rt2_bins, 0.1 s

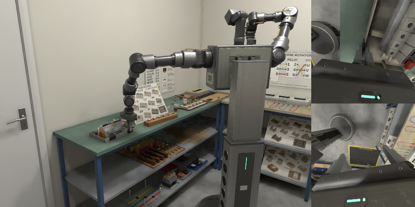R 418 -260 531, 0 0 -100, 90 -44 0, 110. L 177 704 32, 0 0 -100, 72 69 0, 9. Base. Camera -1419 680 635, 96 -10 -25, -10 -99 -1

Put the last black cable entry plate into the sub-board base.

0 128 128 128 128 128 128 0 128 128 132 128 128 128 205 128 128 128
